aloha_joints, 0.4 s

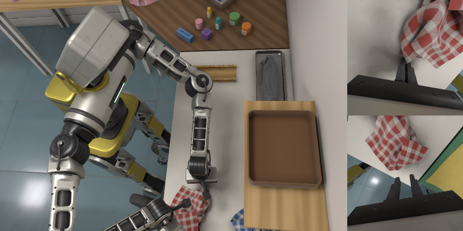R joints 93 69 -120 122 76 -67 -4, 335 -290 87, 0 -1 -100, 86 -51 0, 25. L joints 62 -6 -94 67 64 -79 7, 391 -102 12, 0 0 -100, -94 -34 0, 3. Torso joints 445. Base. Camera 592 -376 1222, -30 38 -88, 92 34 -17
[1.089, -0.112, -1.634, 1.175, 1.124, -1.383, 0.120, 0.03, 1.625, 1.210, -2.098, 2.133, 1.318, -1.167, -0.064, 0.23, 0.445, 0.000, 0.000, 0.000]

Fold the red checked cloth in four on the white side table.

[1.089, -0.099, -1.633, 1.191, 1.125, -1.385, 0.123, 0.05, 1.618, 1.202, -2.094, 2.137, 1.312, -1.167, -0.015, 0.23, 0.445, 0.000, 0.000, 0.000]
